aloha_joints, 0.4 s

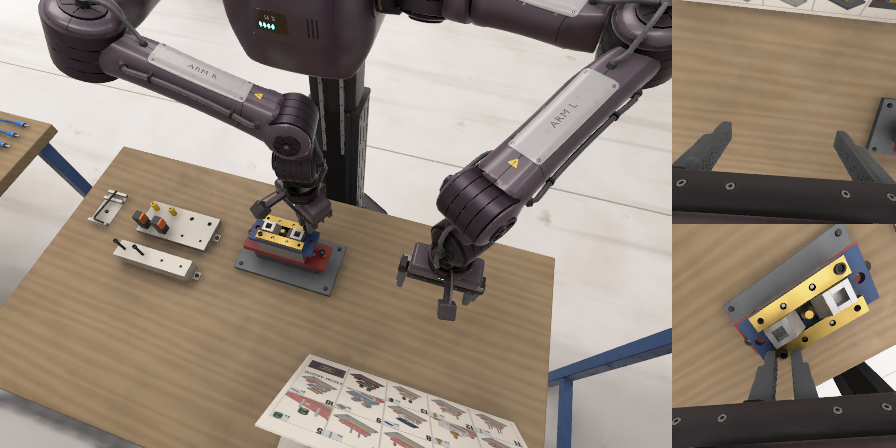R joints 96 -6 -112 96 -67 4 39, 352 87 149, 0 -1 -100, -47 -88 1, 14. L joints 112 69 -129 108 -70 2 -53, 423 362 172, 0 0 -100, 1 -100 0, 110. Torso joints 868. Base. Camera 709 287 857, -46 -18 -87, -31 95 -3
[1.950, 1.204, -2.243, 1.885, -1.229, 0.029, -0.924, 1.00, 1.682, -0.098, -1.953, 1.679, -1.177, 0.064, 0.689, 0.13, 0.868, 0.000, 0.000, 0.000]

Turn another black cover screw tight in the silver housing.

[1.946, 1.202, -2.244, 1.882, -1.223, 0.027, -0.925, 1.00, 1.793, -0.130, -2.058, 1.720, -1.036, 0.142, -0.008, 0.00, 0.870, 0.000, 0.000, 0.000]
